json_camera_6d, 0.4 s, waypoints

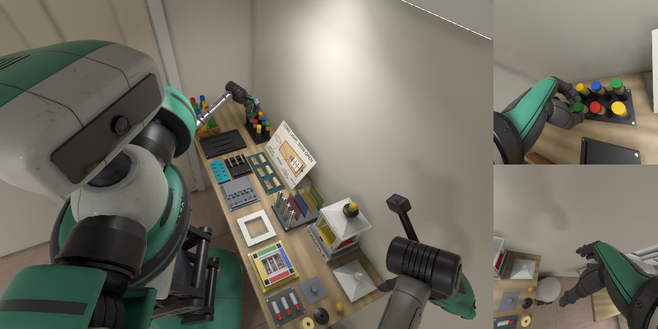R 323 237 465, -1 62 78, 100 3 -1, 96, tips 15 -12 123, 21 106 124, 4 106 125, -13 107 122, -28 104 102. L 25 -243 1206, 0 63 78, -60 62 -50, 23, tips 15 -28 124, 24 -65 125, 6 -66 126, -10 -40 66, -22 -39 60. Base. Camera 894, 1 -62 -78
{"right": {"position": [0.323, 0.237, 0.465], "rotation": [0.031, -0.781, 0.624, 0.999, 0.029, -0.014], "gripper": 0.096, "thumb": [0.015, -0.012, 0.123], "index": [0.021, 0.106, 0.124], "middle": [0.004, 0.106, 0.125], "ring": [-0.013, 0.107, 0.122], "little": [-0.028, 0.104, 0.102]}, "left": {"position": [0.025, -0.243, 1.206], "rotation": [0.797, 0.471, -0.378, -0.604, 0.618, -0.503], "gripper": 0.023, "thumb": [0.015, -0.028, 0.124], "index": [0.024, -0.065, 0.125], "middle": [0.006, -0.066, 0.126], "ring": [-0.010, -0.040, 0.066], "little": [-0.022, -0.039, 0.060]}, "base": [0.000, 0.000, 0.000]}

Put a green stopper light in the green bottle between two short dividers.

{"right": {"position": [0.323, 0.237, 0.465], "rotation": [0.032, -0.781, 0.624, 0.999, 0.029, -0.014], "gripper": 0.096, "thumb": [0.015, -0.012, 0.123], "index": [0.021, 0.106, 0.124], "middle": [0.004, 0.106, 0.125], "ring": [-0.013, 0.107, 0.122], "little": [-0.028, 0.104, 0.102]}, "left": {"position": [0.025, -0.242, 1.208], "rotation": [0.797, 0.471, -0.378, -0.604, 0.619, -0.503], "gripper": 0.002, "thumb": [0.015, -0.029, 0.124], "index": [0.024, -0.060, 0.126], "middle": [0.006, -0.063, 0.125], "ring": [-0.010, -0.040, 0.066], "little": [-0.021, -0.039, 0.060]}, "base": [0.000, 0.000, 0.000]}
